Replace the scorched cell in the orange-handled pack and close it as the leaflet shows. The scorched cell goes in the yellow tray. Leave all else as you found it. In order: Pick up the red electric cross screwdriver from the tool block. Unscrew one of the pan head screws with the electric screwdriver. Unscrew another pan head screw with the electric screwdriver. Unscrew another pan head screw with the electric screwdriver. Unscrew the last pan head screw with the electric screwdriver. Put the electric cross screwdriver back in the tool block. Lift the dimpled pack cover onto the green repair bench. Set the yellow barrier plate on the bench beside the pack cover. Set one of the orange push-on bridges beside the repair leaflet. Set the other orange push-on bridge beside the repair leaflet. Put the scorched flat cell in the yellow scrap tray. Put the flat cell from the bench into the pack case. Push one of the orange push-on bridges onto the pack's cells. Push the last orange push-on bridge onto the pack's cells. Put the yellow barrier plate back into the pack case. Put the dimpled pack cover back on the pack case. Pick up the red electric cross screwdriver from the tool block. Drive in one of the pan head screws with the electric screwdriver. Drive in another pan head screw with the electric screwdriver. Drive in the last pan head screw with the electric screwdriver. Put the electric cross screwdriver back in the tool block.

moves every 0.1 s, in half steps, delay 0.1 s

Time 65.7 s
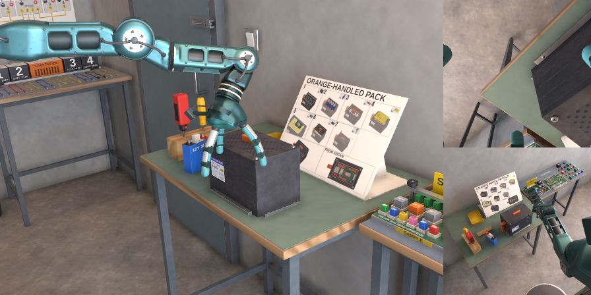C521 R496613526500600500569500573148t500416653i573542653m427542653e446535528

hold
R503492503498492499500t500506500i495497500m505497500
R509480505496482501500t500512500i490494500m510494500
R515472512496470501500i490494500m510494500
R519472517497464501500t500509500i491495500m509495500
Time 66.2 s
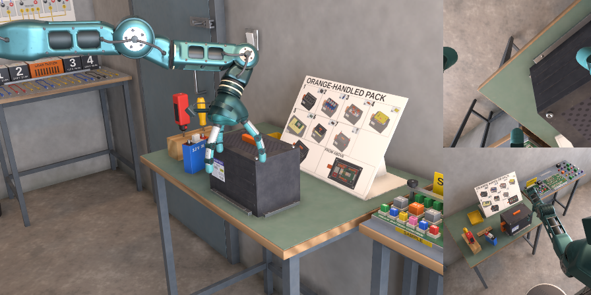C521 R497609527500600498560502580131t500426653i564537653m436537653e446535530

R520474522500460500500t500506500i491495500m509495500
R519480524500460500500t500505500i491495500m509495500e490534518
R517484523500460500500t500505500i491495500m509495500e484554516
R509492522502460501500t500507500i491495500m509495500
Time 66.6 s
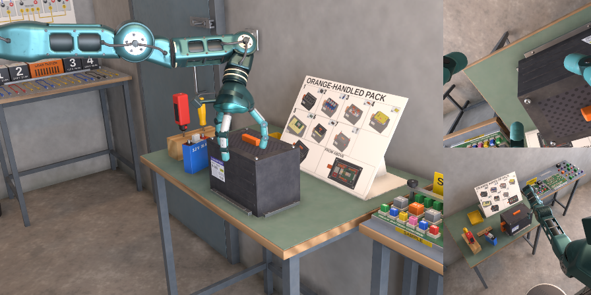C521 R501605532500600498535502594111t500433653i554531653m446531653e444541533

R507494523502458501500t500508500i490495500m510495500
R501496522503460499500t500508500i490494500m510494500
R496498518503460499500t500508500i490494500m510494500
R488498515502460501500t500508500i496498500m504498500
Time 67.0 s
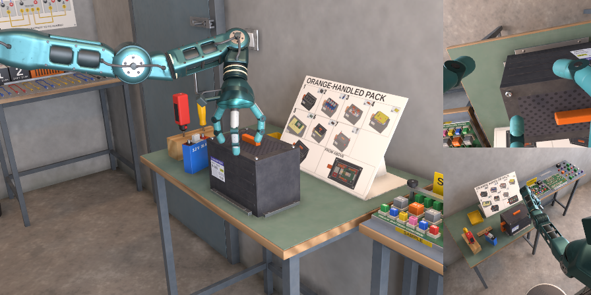C521 R502604536500600500510500600090t500442653i544525653m456525653e441550535

R483500511500458500500t500508500i496497500m504497500
R478500507500458500500t500508500i497498500m503498500
R470502507498460499500t500500499i498499499m502499499
R464500507498460499500t500510499i486492497m514492497
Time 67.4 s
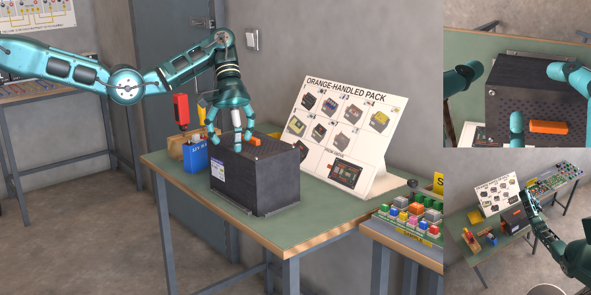C521 R498604538500600500480500598076t500451653i539522653m461522653e435563536

R458500511496460499500t500503500i499499500m501499500
R456498517496460499500t500505500
R452500528496460499500
R450502535496460499500
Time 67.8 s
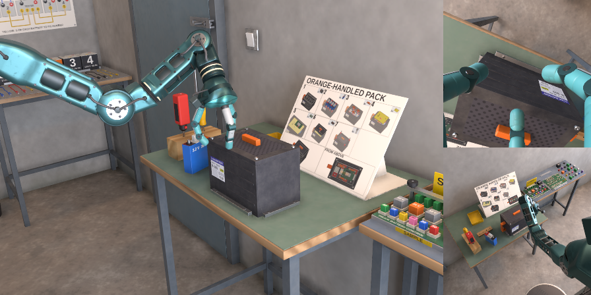C521 R490603541502600498453503588068t500456652i536521652m464521652e427576537

R447502543496458501500
R445502549496458501500
R444502552496460501500
R441502556497460501500
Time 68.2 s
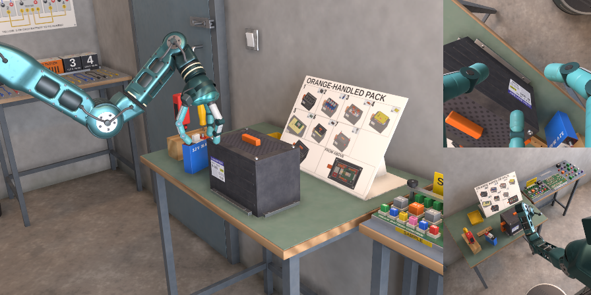C521 R479604550503600495429506570070t500456652i537521653m463521653e418584540

R439502559497460501500
R439502561498460499500
R436504562500460500500
R433504564499460502500
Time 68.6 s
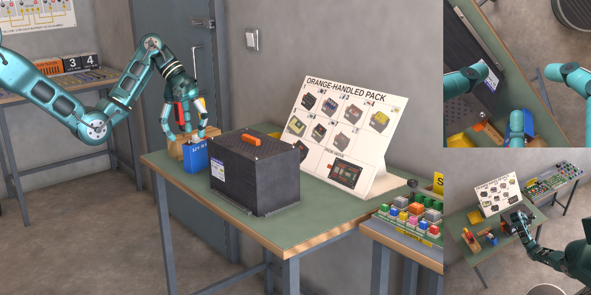C521 R466604562505600495412507547070t500456652i537521653m463521653e408590544

R431504565499460502500
R430504567499460502500
R426504567499460502500
R422506566501458503500
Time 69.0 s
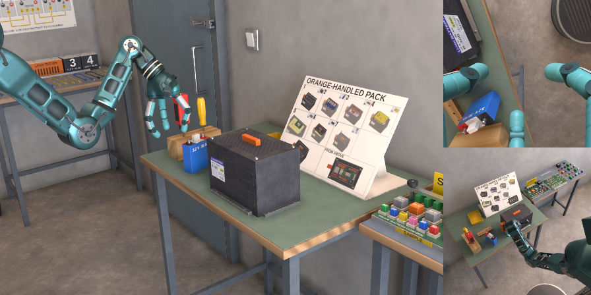C521 R450605578506600496402507516070t500456652i537521653m463521653e396595549

R418506565501458503500
R416506564501460503500
R413506561501460504500
R409506560501460504500
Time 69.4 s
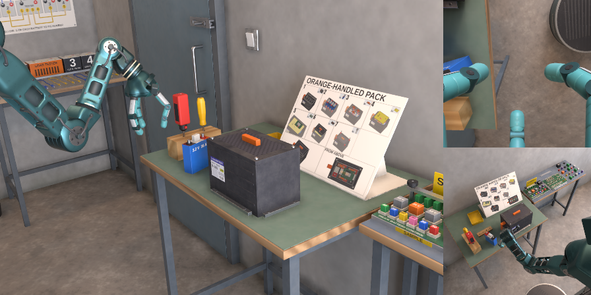C521 R435606590506600497401506491070t500456652i537521653m463521653e389597551

R405508554501460504500
R401508553502460505500
R399508547502460507500
R396506542500460506500
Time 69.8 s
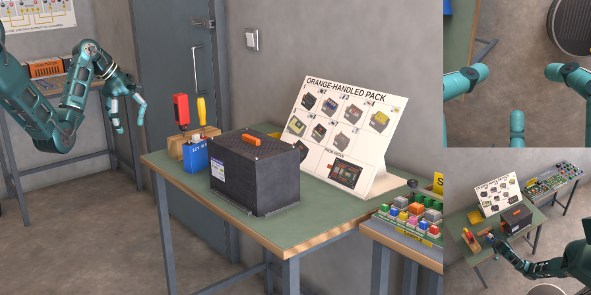C521 R413608602503600499409503459070t500456652i537521653m463521653e378599553

R403506536500464506500
R421506528501470504500
R450504516501480504500
R478502507501492503500
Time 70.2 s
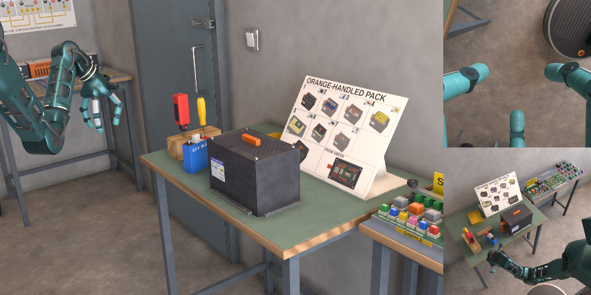C521 R397609608501600499419500441070t500456652i537521653m463521653e372599554

hold
hold
hold
hold
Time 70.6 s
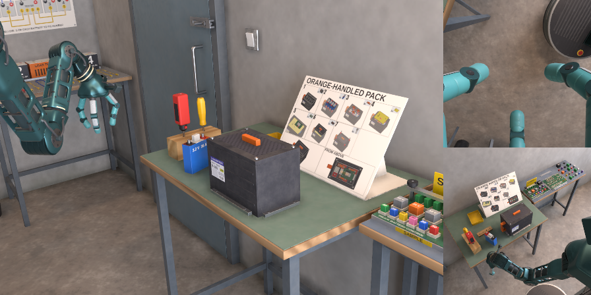C521 R395609609500600500420500440070t500456652i537521653m463521653e371599554

R500498500
R500488500e500488500
R502472501e500472500
R502456501e501458503
R500446500e502454507
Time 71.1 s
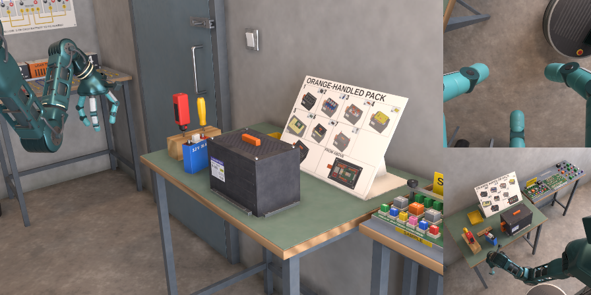C521 R395606609500600500420500440070t500456652i537521653m463521653e371597554

R498448499e501454504
R500454500e499454502
R500458500e501456498
R500462500e499458496
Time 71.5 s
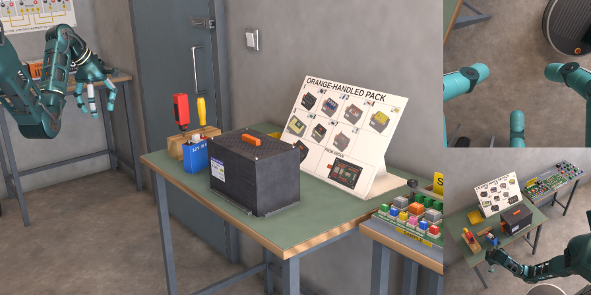C521 R396595609500600500420500440070t500456652i537521653m463521653e372585555

R500474500e499466491
hold
R500498500
hold
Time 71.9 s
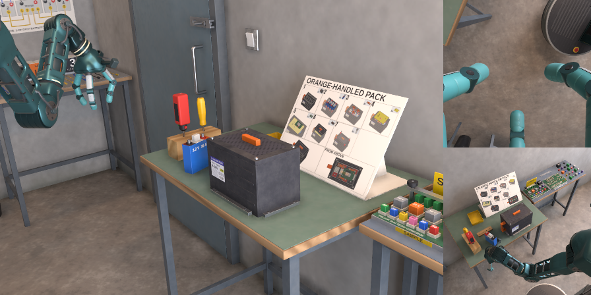C521 R396590609500600500420500440070t500456652i537521653m463521653e371580554

hold
hold
B500500497
B500500487
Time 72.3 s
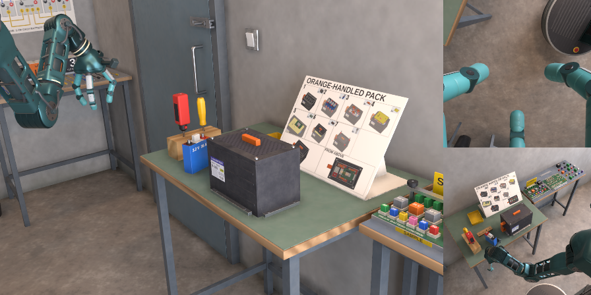C521 R395591609500600500420500440070t500456652i537521653m463521653e371581554

B500500469
R503500499 B500500451
R505500498 B500500439
B500500432
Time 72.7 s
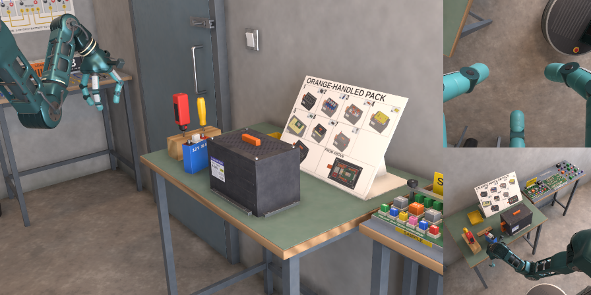C521 R404590605500600500416500446070t500456652i537521653m463521653e376581552

B500500431
B500500435
B500500445
B500500460
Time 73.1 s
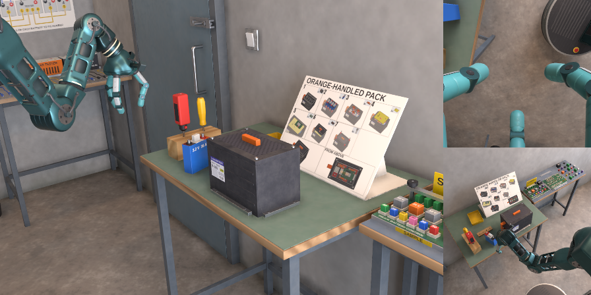C521 R424590592500600500407500464070t500456652i537521653m463521653e386581546

B500500478
R497500501 B503500493
R497500503 B511500499
B522500498
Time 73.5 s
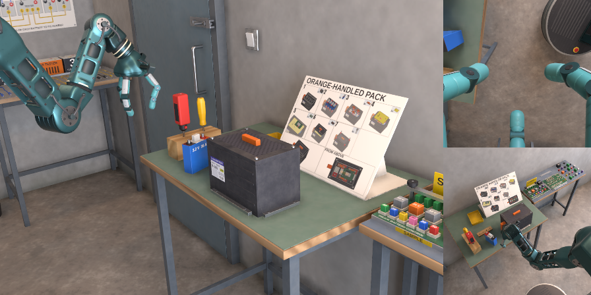C521 R431590586500600500404500471070t500456652i537521653m463521653e390581543

B534500496
B545500493
B554500491
B561499489
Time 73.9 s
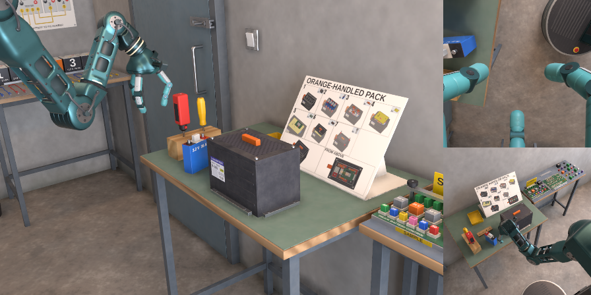C521 R442590591500600500404500472070t500456652i537521653m463521653e401581548

B566499488
B569499489
B570499490
B569499489
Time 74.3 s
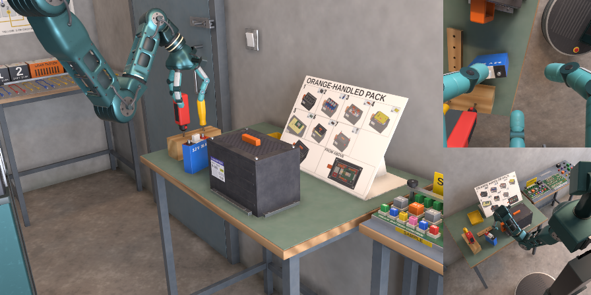C521 R470590599500600500403500475070t500456652i537521653m463521653e427581558

B567499489
B562500491
B556500492
B548500492
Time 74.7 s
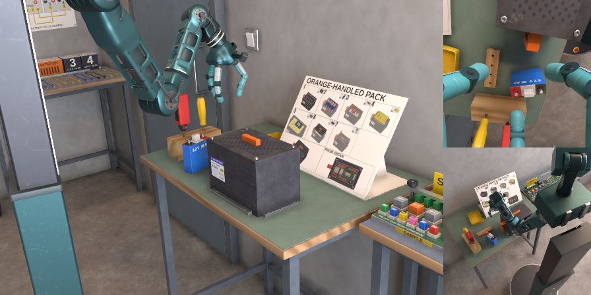C521 R498591608500600500402500478070t500456652i537521653m463521653e453581567

B538500492
B527500495
B515500497
hold
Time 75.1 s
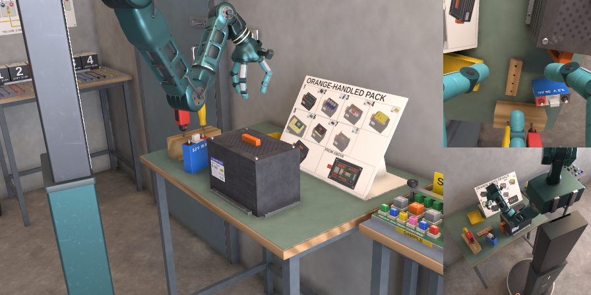C521 R516591613500600500402500480070t500456652i537521653m463521653e471581573

hold
hold
hold
hold
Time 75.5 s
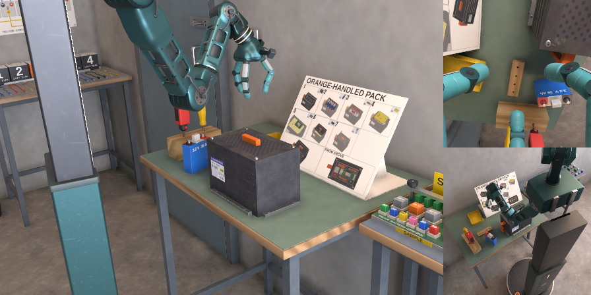C521 R515590612500600500402500480070t500456652i537521653m463521653e471581573

hold
hold
hold
hold
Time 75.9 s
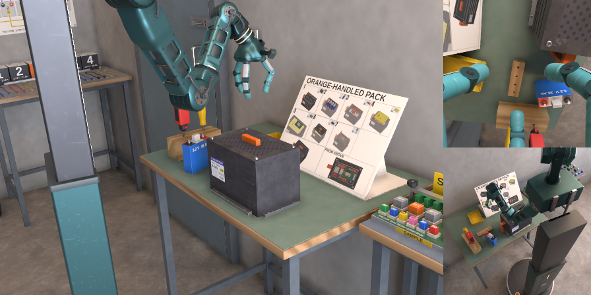C521 R516591613500600500402500480070t500456652i537521653m463521653e471581573

R479496523500490500500
R461492546500478500500
R443488567500470500500
R432488574500466500500
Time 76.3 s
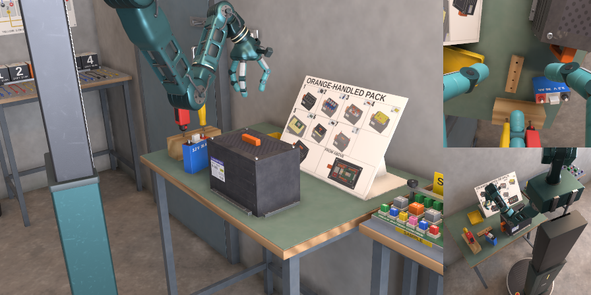C521 R511589618500600500404500471070t500456652i537521653m463521653e468580577

R423490575500464500500
R420494572500462500500
R417496569502462501500
R416500566502464501500
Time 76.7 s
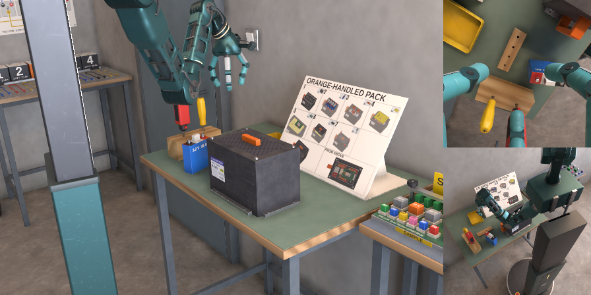C521 R495588634501600499415500447070t500456652i537521653m463521653e461578584

R416498564502464501500
R415498562499464502500
R413496561501462503500
R412494558502462501500
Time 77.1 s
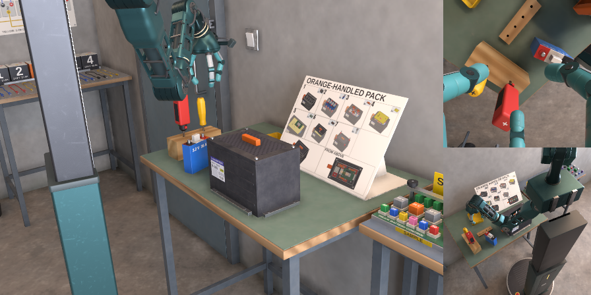C521 R477587647500600499432500427070t500456652i537521653m463521653e454576589

R411494556502462501500
R415500551500466500500
R433514540502474501500
R455526527502482501500
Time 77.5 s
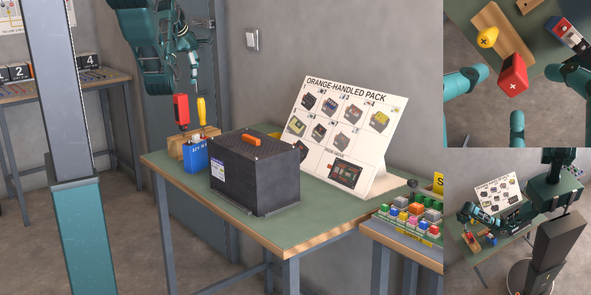C521 R462587657501600500450500413070t500456652i537521653m463521653e449573593

R479520512501490503500
hold
hold
hold
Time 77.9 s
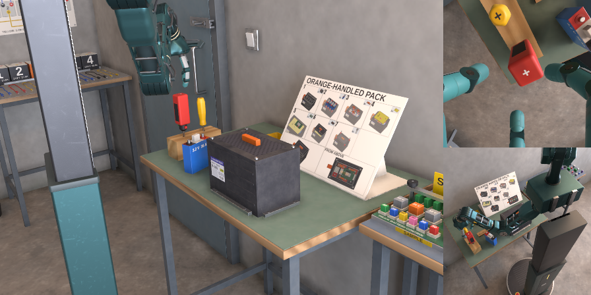C521 R456590661500600500458500409070t500456652i537521653m463521653e446573593

hold
R496524494500502500500
R493548489
R495566490
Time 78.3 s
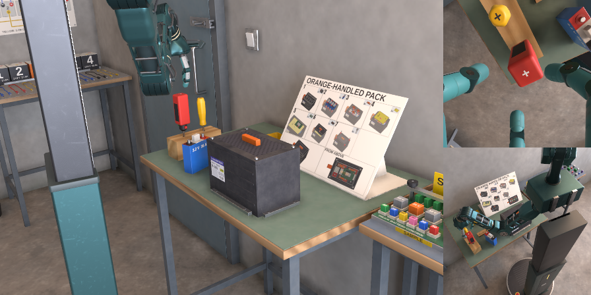C521 R455593660500600500458500409070t500456652i537521653m463521653e446576590

R499572496
R500578500
R500578500
R500574500
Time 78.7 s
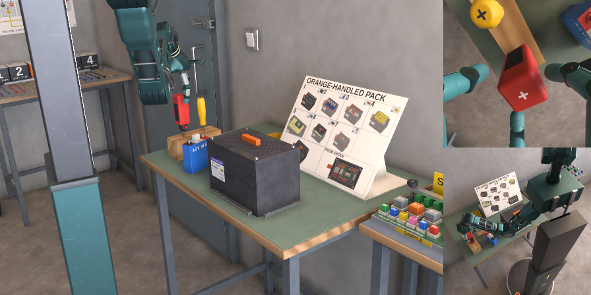C521 R455606659500600500458500409070t500456652i537521653m463521653e446579585

R500568500
R500552500
R501538498
R500520500
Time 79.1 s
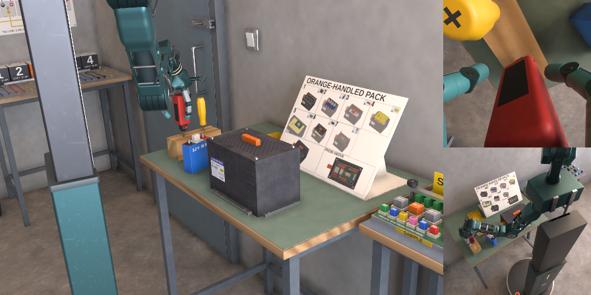C521 R455620659500600500458500409070t500456652i537521653m463521653e446582580

hold
R500500500
hold
Rt500502500i497498500m503498500
Rt500505500i495497500m505497500
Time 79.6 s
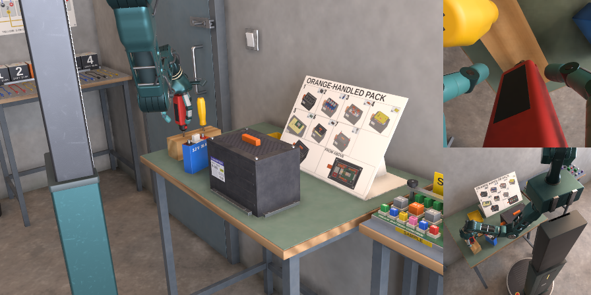C521 R455623659500600500458500409070t500456652i537521653m463521653e446582580

hold
Rt500505500i495497500m505497500
Rt500505500i495497500m505497500
Rt500505500i499499500m505497500
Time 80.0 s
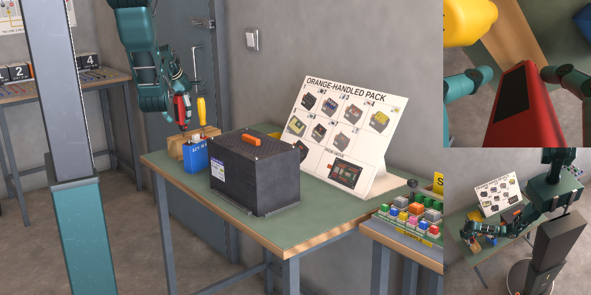C521 R455623659500600500458500409057t500463652i532518653m469518653e446582579

Rt500505500m505497500
Rt500505500m505497499
Rt500505500m505497499
Rt500505500m505497500
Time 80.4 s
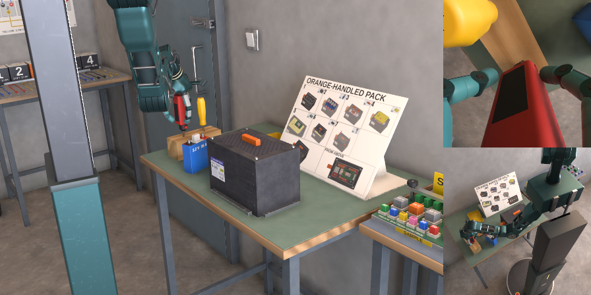C521 R455623659500600500458500409048t500469652i532519653m474515652e446582579

Rt500505500m499500500
Rt500506498i490494497m508496497
Rt500518493i474485489m523487488
Rt500528485i461478477m536479476
R500496500t500531483i459476474m538478473
